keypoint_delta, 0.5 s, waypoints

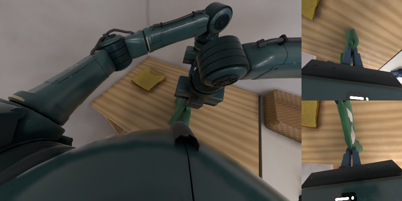R 136 290 216, 11 94 32, 95 0 -32, 7. L 183 293 353, 1 100 -1, 95 -1 -31, 7. Base. Head 14 53. Camera 1276, 0 79 61, 100 0 0

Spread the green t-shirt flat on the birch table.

R489508504496501501505501498 L489508504495500501504500498 B500500500
